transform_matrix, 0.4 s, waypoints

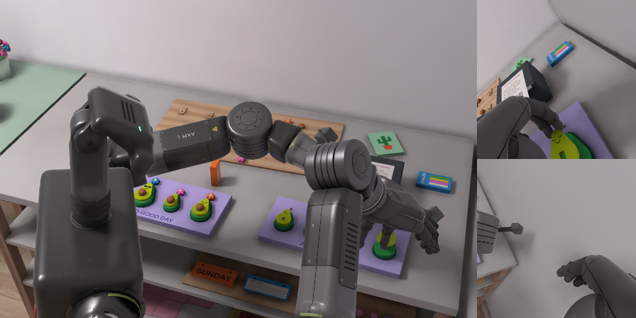R 519 -178 327, 0 0 -100, 100 0 0, 96, tips 15 -12 123, 21 106 124, 4 106 125, -13 107 122, -28 104 102. L 657 62 67, 0 0 -100, -57 -82 0, 50, tips 15 -14 124, 24 -79 125, 6 -78 125, -10 -43 56, -22 -42 51. Base. Camera 173 -760 1034, 14 76 -63, 98 -21 -3
right matrix: 0.000 1.000 -0.003 0.519 1.000 0.000 0.000 -0.178 0.000 -0.003 -1.000 0.327; gripper: 0.096; thumb: 0.015 -0.012 0.123; index: 0.021 0.106 0.124; middle: 0.004 0.106 0.125; ring: -0.013 0.107 0.122; little: -0.028 0.104 0.102
left matrix: 0.824 -0.567 -0.002 0.657 -0.567 -0.824 0.000 0.062 -0.002 0.001 -1.000 0.067; gripper: 0.050; thumb: 0.015 -0.014 0.124; index: 0.024 -0.079 0.125; middle: 0.006 -0.078 0.125; ring: -0.010 -0.043 0.056; little: -0.022 -0.042 0.051
base: 0.000 0.000 0.000

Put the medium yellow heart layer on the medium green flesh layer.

right matrix: 0.000 1.000 -0.002 0.519 1.000 0.000 0.000 -0.178 0.000 -0.002 -1.000 0.327
left matrix: 0.824 -0.566 -0.001 0.657 -0.566 -0.824 0.000 0.063 0.000 0.000 -1.000 0.054; gripper: 0.035; thumb: 0.017 -0.029 0.122; index: 0.023 -0.071 0.124; middle: 0.006 -0.070 0.123
